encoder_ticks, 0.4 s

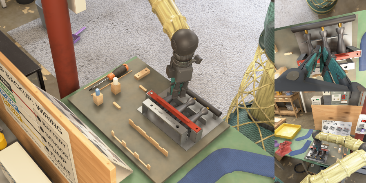R joints 121 64 54 125 96 76 -82, 599 -311 129, 0 -1 -100, 67 74 0, 9. Torso joints 612. Camera 1481 71 1108, -59 -37 -72, -54 84 1
3428,2776,2659,3472,3139,2917,1118,9,612

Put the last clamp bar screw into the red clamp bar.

3380,2665,2702,3423,3160,2885,739,0,612
